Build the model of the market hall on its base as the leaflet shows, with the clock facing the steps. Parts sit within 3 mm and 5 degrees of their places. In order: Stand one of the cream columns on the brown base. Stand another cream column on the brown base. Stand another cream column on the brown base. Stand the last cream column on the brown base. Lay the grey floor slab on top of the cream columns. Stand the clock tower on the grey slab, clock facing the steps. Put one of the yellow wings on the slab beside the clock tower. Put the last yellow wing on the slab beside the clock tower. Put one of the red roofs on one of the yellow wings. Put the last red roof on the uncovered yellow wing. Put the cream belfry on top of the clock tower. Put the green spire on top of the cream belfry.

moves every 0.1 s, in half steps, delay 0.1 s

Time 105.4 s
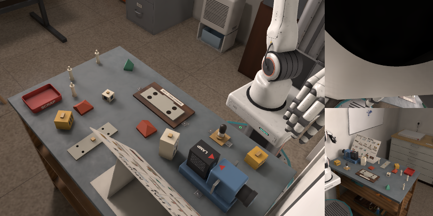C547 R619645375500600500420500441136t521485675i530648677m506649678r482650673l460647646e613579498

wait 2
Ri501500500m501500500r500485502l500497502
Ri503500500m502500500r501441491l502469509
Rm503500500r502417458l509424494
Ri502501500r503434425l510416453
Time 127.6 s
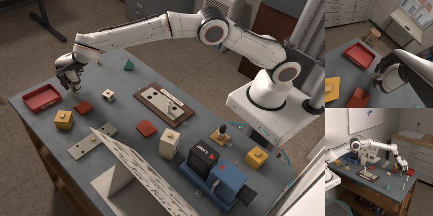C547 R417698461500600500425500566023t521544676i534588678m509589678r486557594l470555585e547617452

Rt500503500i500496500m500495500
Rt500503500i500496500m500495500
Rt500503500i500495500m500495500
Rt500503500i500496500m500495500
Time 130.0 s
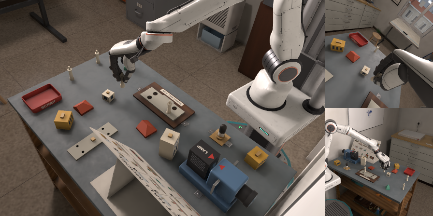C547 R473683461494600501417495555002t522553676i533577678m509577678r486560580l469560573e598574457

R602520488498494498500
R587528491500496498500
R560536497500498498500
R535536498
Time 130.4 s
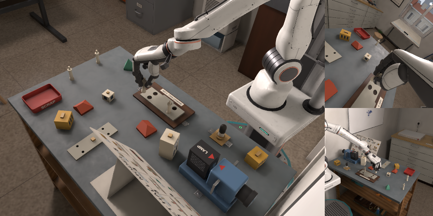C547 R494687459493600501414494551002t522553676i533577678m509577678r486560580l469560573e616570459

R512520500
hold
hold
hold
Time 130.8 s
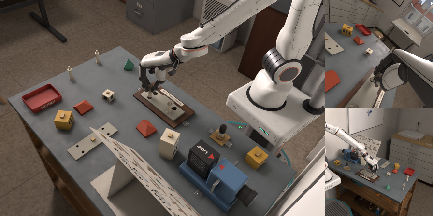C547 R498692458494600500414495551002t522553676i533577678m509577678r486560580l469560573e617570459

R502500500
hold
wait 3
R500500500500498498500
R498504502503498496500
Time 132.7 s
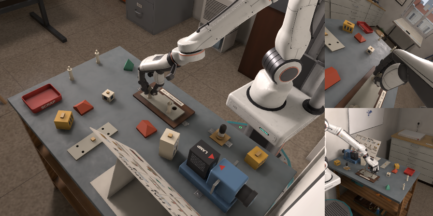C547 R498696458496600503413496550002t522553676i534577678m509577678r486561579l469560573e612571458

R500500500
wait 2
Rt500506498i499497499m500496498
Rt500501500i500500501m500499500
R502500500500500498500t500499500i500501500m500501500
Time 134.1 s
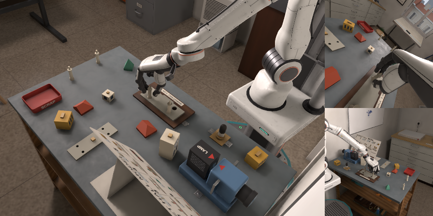C547 R498697458497600503413496550025t522543676i534590678m509590678r486558588l469557579e612571458

Rr500500503l500500502
Rr500500503l500500502
Rl500500502
Rr500499502l501500502
hold
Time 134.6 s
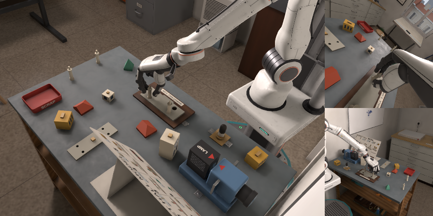C547 R498696458497600503413496550025t522543677i534590678m509590678r486558593l469556583e612571458

R500486500l501499501
R500464500l500499501
R500438502
R497418504
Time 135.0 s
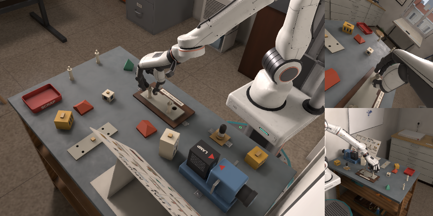C547 R498691458497600503413496550025t522543677i534590678m509590678r486557594l470555584e614571459

R474426509
R435456521500498500500
R409488528500496498500
R403504531498496498500
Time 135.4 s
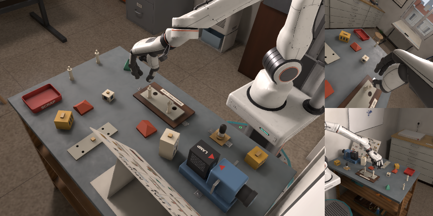C547 R489679462497600503413496549025t522543677i534590678m509590678r486557594l469555585e616570459

R401510533500496500500
R402512533500494502500
R402514533
R402512533500496502500
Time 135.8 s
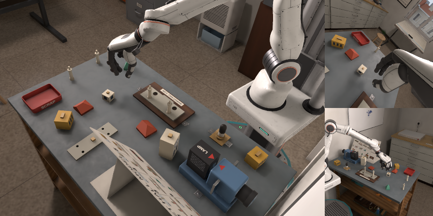C547 R467681469500600502411499545025t522543677i534590678m509590678r486557594l469555585e596575459

R401510533500494502500
R401506533
R402504533501496504500
R401500533501494504500
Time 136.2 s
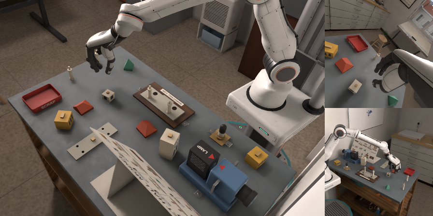C547 R445683476500600501409500542025t522543677i534590678m509590678r486557594l469555585e577584461

R403494531500494502500
R405490531500494502500
R411490529499494504500
R424494525499496504500
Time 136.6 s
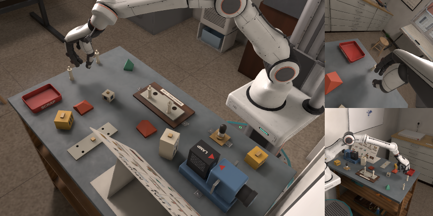C547 R424682483501600501407501538025t522543677i534590678m509590678r486557594l469555585e560598465

R437496521500496502500
R448506517500496502500
R461522513
R478524508
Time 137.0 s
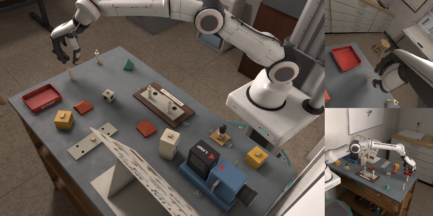C547 R411683487502600500406502535025t522543677i534590678m509590678r486557594l469555585e547616468

R491510502
hold
R502496500502498502500
hold
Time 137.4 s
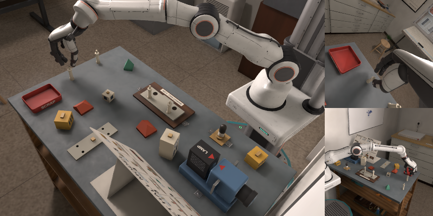C547 R409686488501600501406501535025t522543677i534590678m509590678r486557594l469555585e544622469

hold
hold
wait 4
R504496499
hold
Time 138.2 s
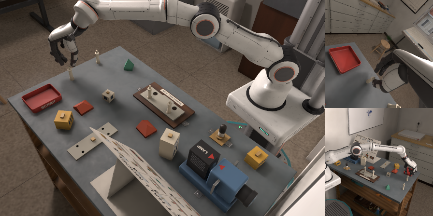C547 R409686488500600501406500534025t522543677i534590678m509590678r486557594l469555585e545621469

hold
hold
R504514499498500500500
R505530497
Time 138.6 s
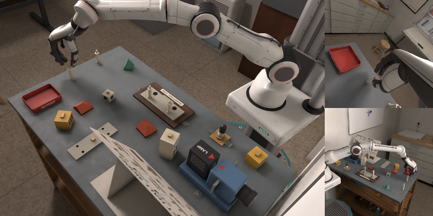C547 R409686488500600501406500534025t522543677i534590678m509590678r486557594l469555585e545621469

R504542499500500502500
R504544499
R504538501
R502528500
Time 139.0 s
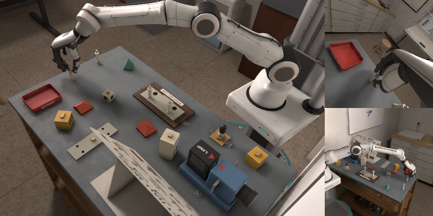C547 R410695487500600500406500534025t522543677i534590678m509590678r486557594l469555585e545621469

R502514498
R502502498
hold
hold
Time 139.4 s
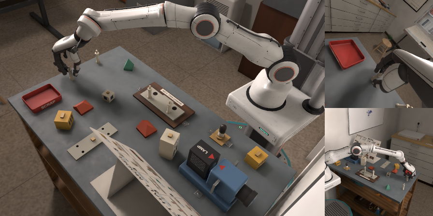C547 R409698487500600500406500534025t522543677i534590678m509590678r486557594l469555585e545621469

Rt500504500i500497500m500498500
Rt500506500i500494500m500496500
Rt500506500i500494500m500496500
Rt499505500i500494500m500495500
Rt499505500i500494500m500495500
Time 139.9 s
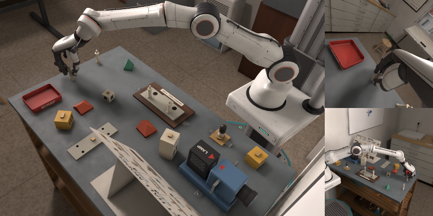C547 R409698487500600500406500534015t522549677i534584678m509586678r486557594l469555585e545621469

Rt500505500i500494500m500495500
Rt500505499i500494499m500495500
Rt500503499i499498499m500499500
Rt501509497i499497498m500497498r500501497l501501498
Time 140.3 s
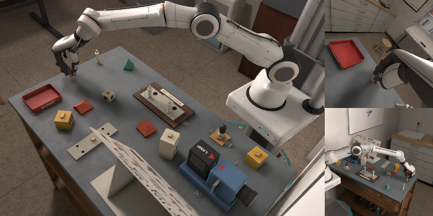C547 R409698487500600500406500534005t521553677i534578679m509581678r486557594l469555585e545621469

Rt501514495i498495498m500495497r500500496l501501496
R504494501t501515495i498493498m499493497r500500496
R508480499500504500500m499493497r500500496l501501496
R517466497500508500500t501513496r500500496l501501497
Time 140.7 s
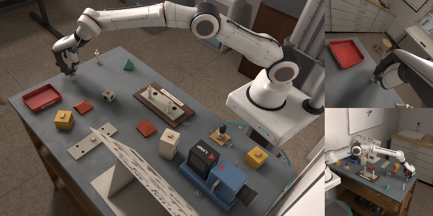C547 R409698487500600500406500534002t522556676i533577678m509581678r486557590l470556581e545621469

R542472495500510500500r500500496l501501497
R566486496500512500500r500501496l500501497
R582492495500512500500
R593492493500512500500r500501496l500501497
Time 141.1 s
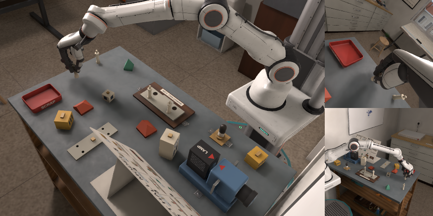C547 R417694487499600500409500541002t521556676i533577678m508581678r486557585l470558577e551609467

R601494492500514500500
R605496493500514498500r499501497l500501497
R607496495502512498500
R605496495500512498500t500512496r499502498
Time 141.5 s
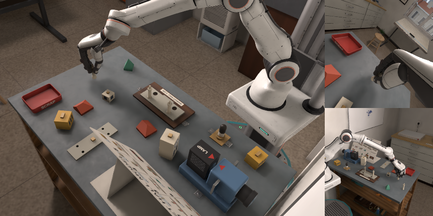C547 R438693485498600500413498550002t521556676i533577678m508581678r486558581l470559573e567591465

R607496493500514498500
R605496493501514496500
R603494490501514496500r500502499
R604494486500516498500
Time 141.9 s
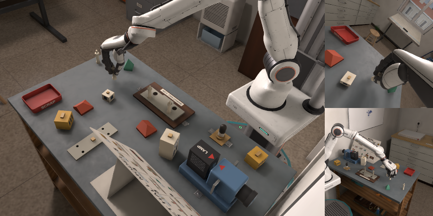C547 R461692484497600500419497558002t521556676i533577678m508581678r486560580l469559572e584580462

R603492484500518498500
R602490478501520496500
R595486471501522496500
R589482459500526498500
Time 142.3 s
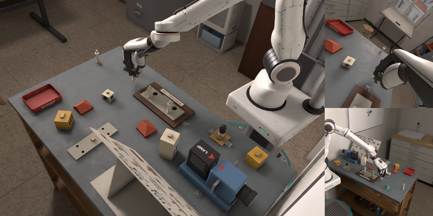C547 R483691480496600501427496569002t521556676i533577678m508581678r486561579l469559572e601573460

R578482449502530498500
R563488444503532496500
R546504449501528496500
R529524465499518496500
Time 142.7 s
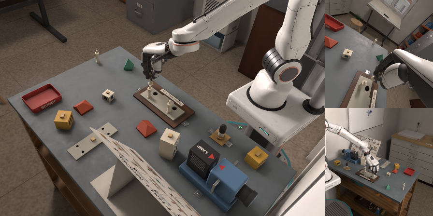C547 R501687469495600503444495583002t521556676i533577678m508581678r486561579l469559572e613571458

R514530480499508496500
hold
R500502498t500512496m500492496
hold
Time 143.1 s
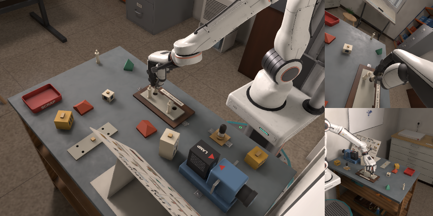C547 R504692464496600503451495587002t521556676i533577678m508581678r486561579l469559572e610571457

R502498500500500500500
hold
R500500500
hold
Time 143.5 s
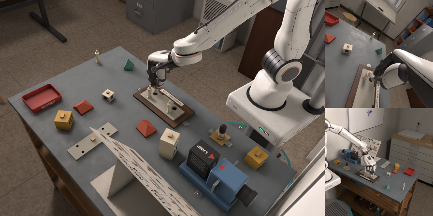C547 R505692464497600503451496587001t521556676i533577678m508581677r486561579l469559572e610571457

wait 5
R500500500
hold
Rt499512496i499494498
hold
hold
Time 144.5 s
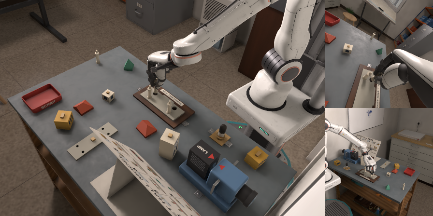C547 R504692464497600503451496587001t521556676i533577678m508581677r486561579l469559572e610571456

R500500500
R498502500500500498500
R498504498503500496500
R499506496
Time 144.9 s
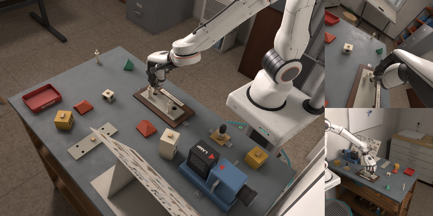C547 R504693464498600503451496587001t521556676i534576678m508581677r486561579l469559572e609571456

R499506496502500498500
R498506500
R500506500
R502506500
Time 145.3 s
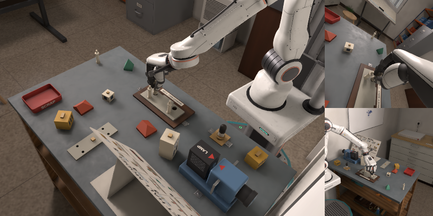C547 R504694463499600505451495587001t521556676i534576678m508581677r486561579l469559572e606572455

R502508500
R502508502
R502508502
R500506500
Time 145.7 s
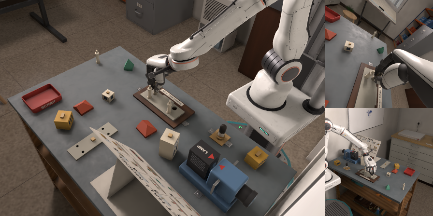C547 R504696464499600505451495587001t521556676i534576678m508581677r486561579l469559572e605572455

R500504500
R502498500
hold
R500500500
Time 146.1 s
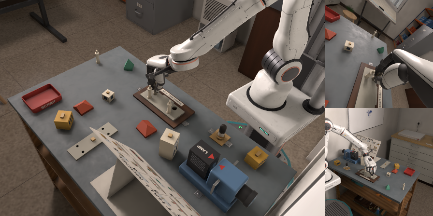C547 R504696463499600505451495587001t521556676i534576678m508581677r486561579l469559572e605572455

hold
hold
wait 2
R500502500504500503500
R500502500505500505500
